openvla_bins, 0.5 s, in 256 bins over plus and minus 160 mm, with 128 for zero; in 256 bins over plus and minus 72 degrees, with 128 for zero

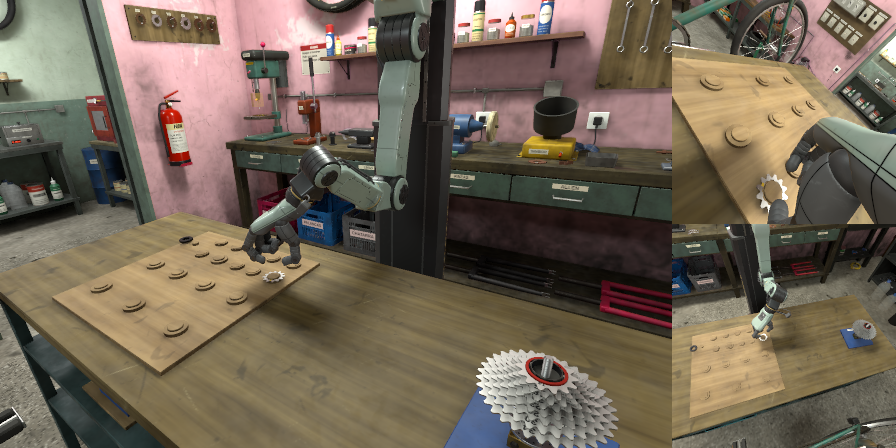R -146 95 862, 5 93 37, -97 -4 23, 24, tips 22 26 129, 22 86 130, 8 52 90, -13 48 80. Base. Camera 450, -5 -93 -37

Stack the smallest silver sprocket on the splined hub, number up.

126 136 135 128 129 128 54 128 128 128 128 128 128 128 128 128 128 128 128 128 128 128
